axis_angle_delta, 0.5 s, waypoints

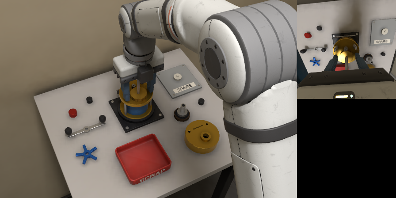R 615 -30 95, 0 0 -100, 2 -100 0, 56. Camera 92 220 763, 56 -30 -77, -44 -90 3

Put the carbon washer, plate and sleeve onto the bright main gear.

position: -0.1 -0.1 6.4; rotation: -0.02 -0.39 0.92 0.3; gripper: 5.7
